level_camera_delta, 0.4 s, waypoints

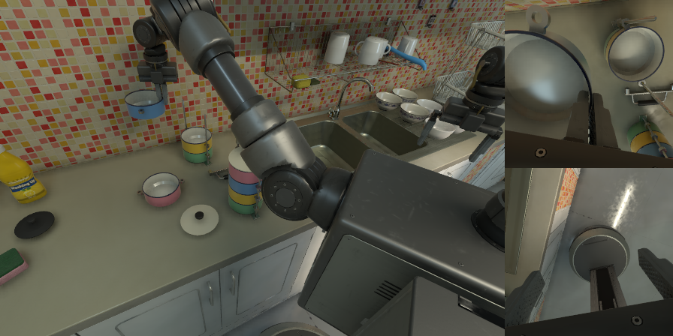R 528 356 516, 0 100 0, 86 0 -51, 110. L -270 405 773, -1 100 0, 99 1 15, 4. Base. Camera 678, 4 66 75, 100 -7 0

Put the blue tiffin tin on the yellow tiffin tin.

R500500500500500500500 L607471579502444500496 B500500500
